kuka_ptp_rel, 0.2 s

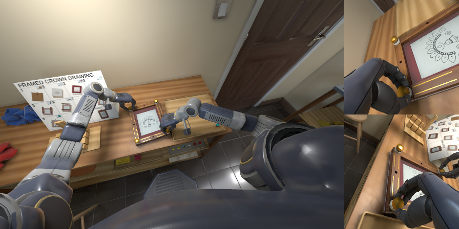R joints 56 53 -104 103 69 -53 -30, 384 -58 853, 1 0 -100, 23 97 1, 12, tips 11 35 123, 24 65 126, 6 60 125, -10 43 55, -22 42 51. L joints 27 54 -54 48 75 -73 -69, 595 154 852, -1 0 -100, -30 95 0, 15, tips 16 -30 124, 24 -58 124, 6 -62 125, -10 -43 56, -22 -42 51. Torso joints 620. Base. Head -13 57. Camera 100 -16 1467, 53 -12 -84, -22 -97 0

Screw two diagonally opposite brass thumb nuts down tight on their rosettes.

R: GRIP(0.3)
L: PTP_REL {A1 -1.59, A2 1.40, A3 0.66, A4 -3.47, A5 1.94, A6 -2.09, A7 -5.70}
L: GRIP(0.3)
